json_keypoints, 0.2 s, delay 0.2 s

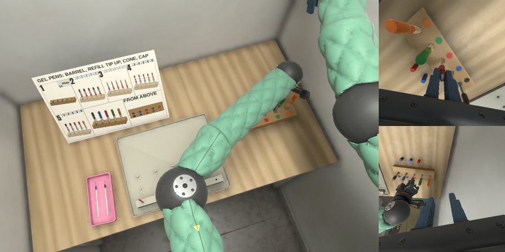R 993 -385 414, -30 -8 -95, 28 -96 0, 30. L 845 -235 122, 0 0 -100, -58 81 0, 11. Base. Camera 534 220 1068, 34 -14 -93, -38 -92 0
{"right": {"points": [1028.7, -375.0, 527.7, 986.1, -361.0, 413.7, 1000.0, -408.6, 413.5]}, "left": {"points": [845.5, -235.7, 241.5, 836.3, -222.8, 121.6, 854.2, -247.6, 121.5]}, "base": [0.0, 0.0, 0.000]}

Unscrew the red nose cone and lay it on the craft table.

{"right": {"points": [1029.1, -375.4, 527.4, 986.5, -361.3, 413.3, 1000.4, -408.9, 413.1]}, "left": {"points": [846.0, -235.7, 241.7, 835.4, -235.1, 121.7, 855.4, -235.6, 121.6]}}
